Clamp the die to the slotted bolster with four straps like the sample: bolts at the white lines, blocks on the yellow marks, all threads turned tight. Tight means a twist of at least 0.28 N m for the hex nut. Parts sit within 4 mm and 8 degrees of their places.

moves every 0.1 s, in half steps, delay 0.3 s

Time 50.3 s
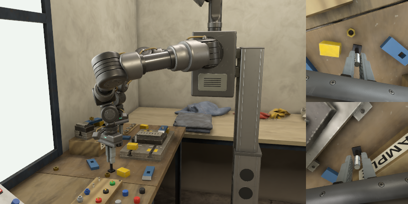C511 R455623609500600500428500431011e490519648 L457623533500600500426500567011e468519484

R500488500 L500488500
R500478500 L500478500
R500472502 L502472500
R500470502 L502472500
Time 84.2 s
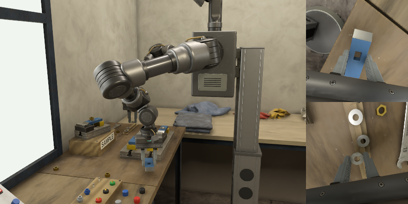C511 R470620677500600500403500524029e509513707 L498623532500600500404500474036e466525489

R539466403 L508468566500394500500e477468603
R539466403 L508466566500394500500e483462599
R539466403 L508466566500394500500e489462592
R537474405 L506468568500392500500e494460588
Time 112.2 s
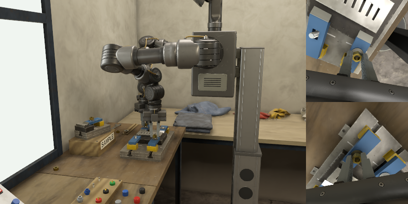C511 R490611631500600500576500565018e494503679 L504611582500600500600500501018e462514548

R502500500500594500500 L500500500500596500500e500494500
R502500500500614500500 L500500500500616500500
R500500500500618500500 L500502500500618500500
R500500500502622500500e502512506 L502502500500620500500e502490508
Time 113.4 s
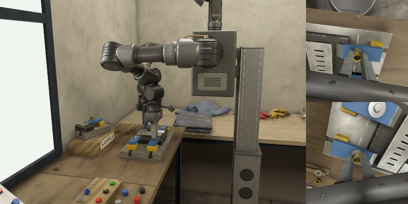C511 R490611631500600499512499401018e496513684 L504611581500600500446500416018e462511549

R500500498500620500500e504516508 L500502500502620500500
R502500500500620500500e498490494 L500500502500620502500
R500500500500620500500 L500502502500618502500
R502500500500620500500 L500502500500618500500
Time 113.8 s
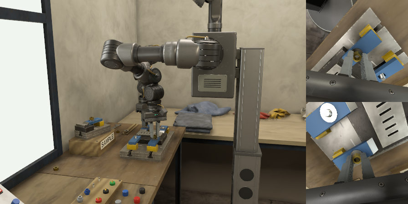C511 R490611631500600500430500429018e497517685 L504611581500600500400500490018e462509550

R500500500500620500500e500500500 L500500500500620500500
R500500500500618498500e498488496 L500500500500620500500
R500500500500612498500 L500502500500614500500
R502500500500570500500 L500500500500570500500
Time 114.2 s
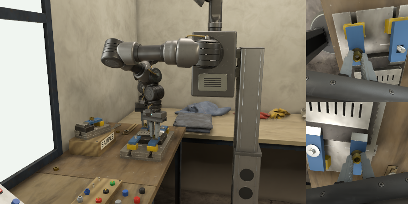C511 R490611631500600500401500510018e497516685 L504611582500600500430500571018e463508551

R502500500500526500500
L500500498500504500500
hold
hold
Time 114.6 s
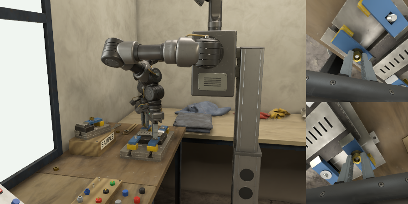C511 R490611631500600500420500560018e497517685 L504611582500600500476500597018e463508552

R502500498500500500512 L502500500500500500512
hold
hold
R500500500 L500500500
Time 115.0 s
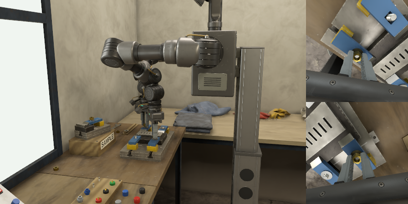C511 R490611631500600500420500560018e497517685 L504611581500600500477500597022e463508551

R500500500500492498500 L500500500500492500500
R500500500500450498500e496486492 L500500500500450500500
R500500500500406500500 L500500500500406500500
R500498500500384500500 L500500500500384500500e496504498
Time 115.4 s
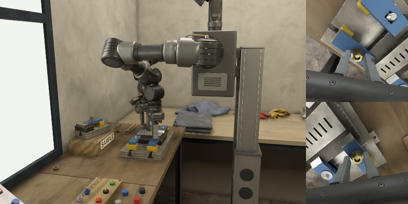C511 R490611631500600500419500558030e497517685 L504611581500600500474500597030e463508551

R500498500500382500500 L500500500500382500500
R500500500500382500500 L500500500500382500500
R500500500498380500500e496480492 L500500500500380500500e498504496
R500500500498378500500 L500500500500378500500
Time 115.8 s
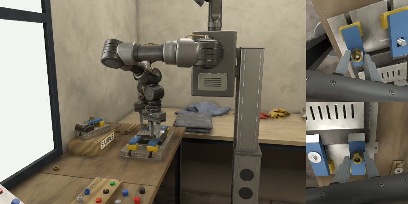C511 R490611631500600500401500484030e496513684 L504611581500600500414500551030e463509551

R500498500500380500500 L500500500500380500500
R500498500500378500500 L500500500500378500500e498504496
R500500500500382500500 L500500500500382500500
R500500500500382500500e496476486 L500500500500382500500
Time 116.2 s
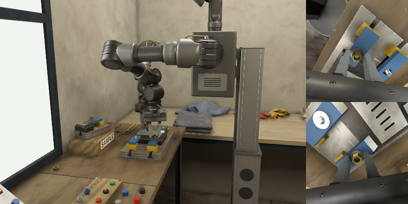C511 R490611631500600500452500412030e495509682 L504611582500600500407500463030e462511550

R500500502500380500500 L500500500500380500500
R500500500500380500500 L502500500500378500500e500504500
R500500500500382500500 L502500500500382500500
R502498500498378498500e500494498 L500498500500380500500
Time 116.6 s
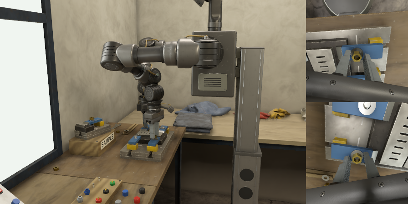C511 R490611631500600500538500408030e495504679 L503611582500600500470500405030e462512549

R500498500498380498500e502502506 L500500500500380500500
R500500500500382500500 L500500500500380500500
R500500500500388500500e500504502 L500500500500386500500
R498498500500414500500 L500498498500414500500
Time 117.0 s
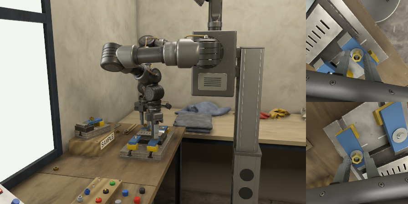C511 R490611631500600500596499472030e494503679 L504611581500600500556500417030e462513548

R500502500500444500470 L502500498500444498470
R502502500500472500500 L502500500500472498500
L500500500
hold
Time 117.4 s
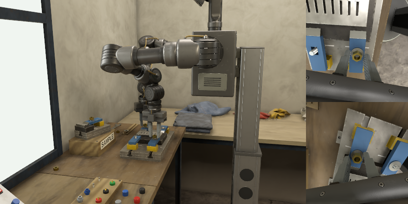C511 R490611631500600500593500536030e494503678 L504611581500600500595500468030e462514547

R500498500500508500500 L500500500500508502500
R500500500500546500500 L500500500500546502500e502494508
R500500500500588500500 L500500500500588500500
R500500500500606500500 L500500500500606500500e500490504
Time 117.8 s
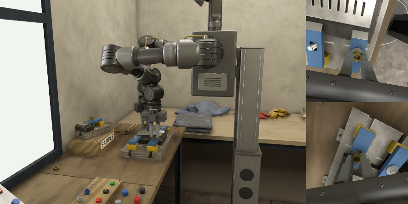C511 R490611631500600500593500538018e494503678 L504611581500600500595500470018e462514547

R500500500500610500500 L500500500500610502500
R500500500500612502500 L500500500500612502500
R500500500500610502500 L500500500500610500500
R500500500502612500500 L500502500500612500500e500496502
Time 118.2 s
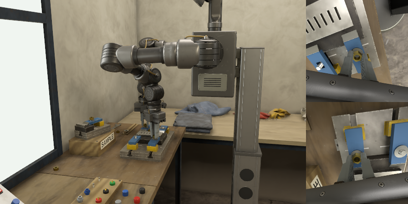C511 R490611631501600500594499466018e495507681 L504611581500600500551500414018e462512549

R500500498502612500500 L500502500500612500500
R500500498500610500500 L500502500500610500500
R502500500500610500500e504514508 L502500500500610500500e500494506
R502500500500612500500 L502500500500610500500
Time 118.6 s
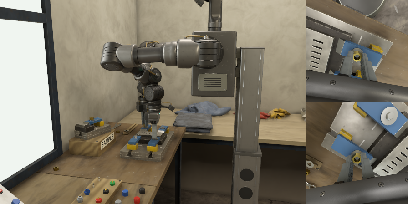C511 R490611631500600500538500408018e496511683 L503611581500600500471500404018e462511549

R502500500500610500500 L502500500500610500500
R502500500500610500500 L502500500500610500500e498494502
R502500498500610500500 L500500498500610500500
R502500498500612500500e500506500 L500500498500612498500
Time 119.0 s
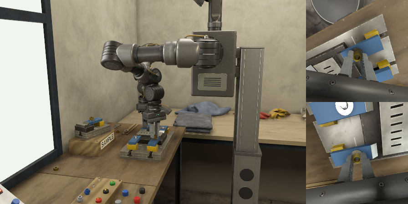C511 R490611631500600500457500409018e497515685 L504611582500600500410500457018e462511550

R502500500500612498500e496488492 L500500498500612498500
R500500500500612498500 L502500498500610500500
R502500498500610498500 L502502498500610500500e500492508
R502500498500612500500e500506498 L502502500500612500500
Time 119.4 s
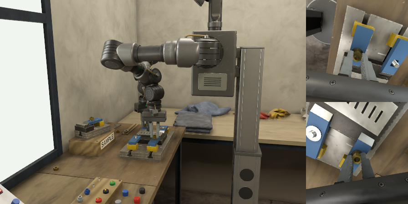C511 R490611631500600500405499470018e497515685 L503611582500600500407500537018e462510550

R502500500500612500500e498490496 L500500500498612500500
R502500500500610498500 L500500500500610500500
R500500500500610498500e502508504 L500500498500610500500
R500500498500612500500 L500500500500612500500
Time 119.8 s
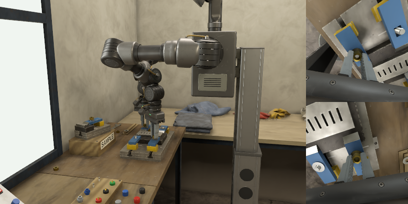C511 R490611631499600500414500551018e497516685 L504611582500600500465500594018e463508552

R502500500500604500500 L500500500498604500500
R502500500500566500500 L500500500500566500500
R500500500500524500500 L500500500500524500500
hold
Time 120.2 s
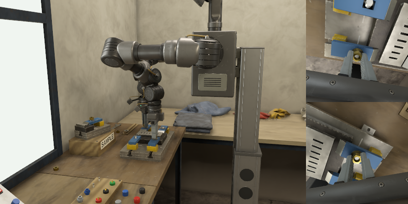C511 R490611631500600500477500597018e497518686 L504611581500600500543500590018e463507552

hold
R500500500500500500512 L500500500500500500512
hold
hold
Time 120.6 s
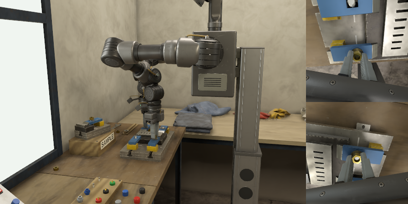C511 R490611631500600500487500599018e498519686 L504611581500600500552500585018e463507552

hold
R500500500500492500500 L500500500500492500500
R500498500500450498500e498488498 L500500500500450500500e502498504
R500498500500406498500 L500500500500406500500
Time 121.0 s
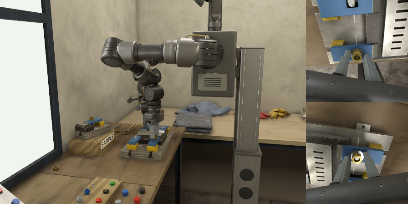C511 R490611631500600500487500599030e498519686 L504612581500600500552500585030e463507551

R500500500498384500500 L500500500500384500500
R502500500498380500500e496480492 L502500500500380500500
R500500500500378500500 L500500500500378500500
R500498500500382500500 L500500498500382500500e498502498
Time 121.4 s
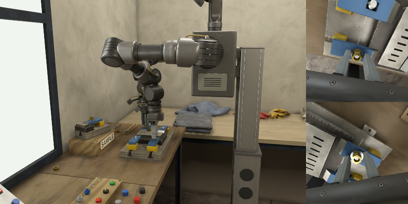C511 R490611631500600500435500576030e497517685 L504612582500600500497500600030e463508551

R502500500500382500500 L500500498500382500500
R500500500500380500500 L502500500500380500500
R500500500500380500500e496478492 L502500502500380500500
R500498500500378500500 L500500500500378500500
